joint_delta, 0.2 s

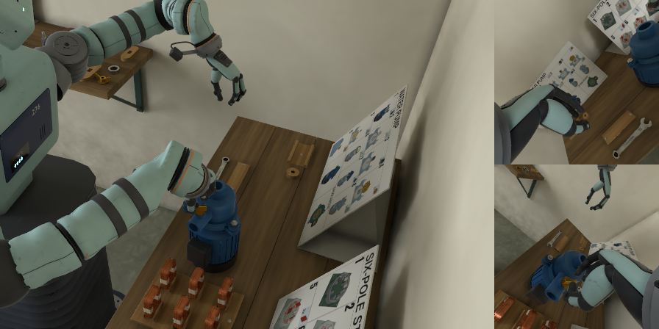R joints 97 59 -67 94 134 -75 0, 514 -75 226, 1 -1 -100, 23 97 -1, 7, tips 15 25 90, 15 54 91, 5 37 62. L joints 77 78 -35 120 113 -108 85, 481 235 267, 0 1 -100, -99 14 0, 16, tips 13 -25 105, 18 -53 105, 3 -54 105. Torso joints 229. Base. Camera 702 -716 938, -12 74 -67, 97 23 8

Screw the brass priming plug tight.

R481427542375666322286499t500500500i500500500m500500500 L500501500500500500500499t500500500i500500500m500500500 B500500500
